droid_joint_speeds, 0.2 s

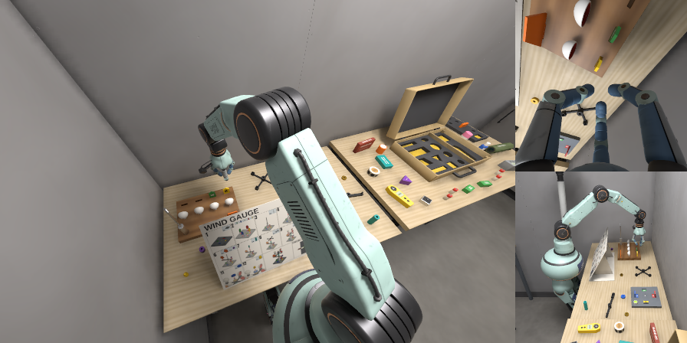R joints -21 43 81 -5 50 21, 545 200 149, 1 -3 -100, 100 4 0, 25, tips 0 -20 147, 18 11 146, -17 10 146. Torso joints 305. Base. Camera 43 189 771, 60 -17 -78, -27 -96 0

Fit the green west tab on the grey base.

[-0.38, 0.23, -0.22, 0.03, 0.00, 0.28, 0.82, 0.000, 0.000, 0.000, 0.000, 0.000, 0.000, 0.000, 0.000, 0.000, 0.000, 0.000, 0.000, 0.00]
